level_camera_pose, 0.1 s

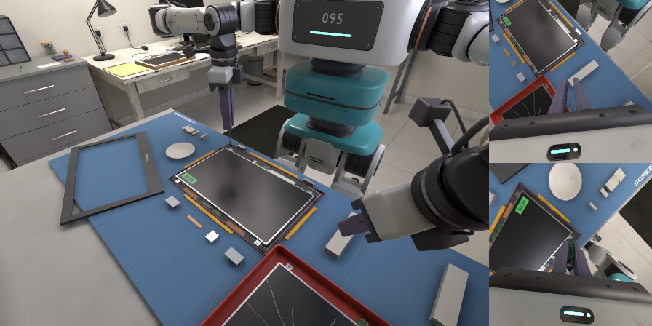R -54 338 628, 0 100 0, 20 0 98, 13. L 167 324 250, -14 87 48, 96 0 28, 16. Base. Camera 443, -1 61 79, 100 2 0
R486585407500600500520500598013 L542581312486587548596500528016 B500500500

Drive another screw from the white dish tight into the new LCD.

R486587407500600500530500595000
